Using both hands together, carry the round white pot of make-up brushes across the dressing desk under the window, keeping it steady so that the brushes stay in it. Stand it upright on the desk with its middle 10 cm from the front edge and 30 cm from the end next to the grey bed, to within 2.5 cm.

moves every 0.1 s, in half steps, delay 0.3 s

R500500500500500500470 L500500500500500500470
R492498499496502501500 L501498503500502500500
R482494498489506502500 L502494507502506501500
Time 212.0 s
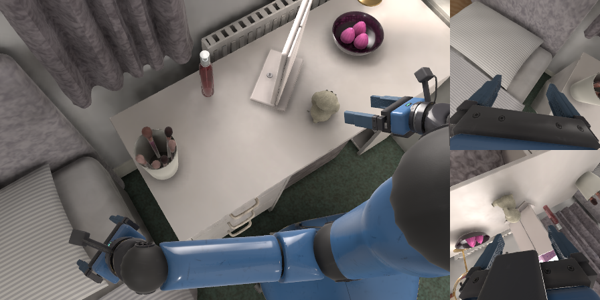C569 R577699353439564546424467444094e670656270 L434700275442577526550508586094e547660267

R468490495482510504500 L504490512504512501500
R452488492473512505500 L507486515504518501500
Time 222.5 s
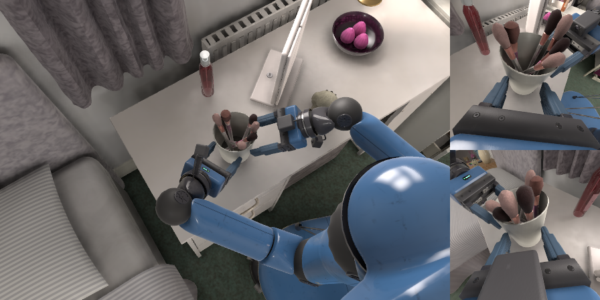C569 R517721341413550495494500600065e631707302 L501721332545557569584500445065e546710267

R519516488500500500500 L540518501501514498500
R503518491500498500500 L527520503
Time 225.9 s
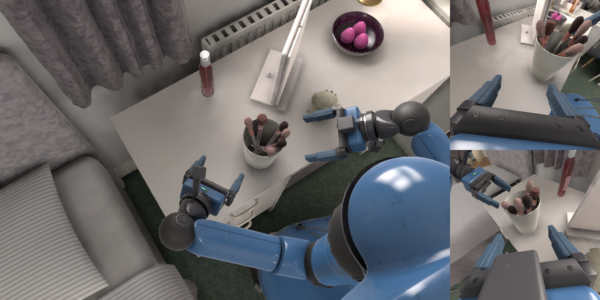C569 R548715340414552501501500600094e653710287 L497724323537556574590500456094e552710266

done
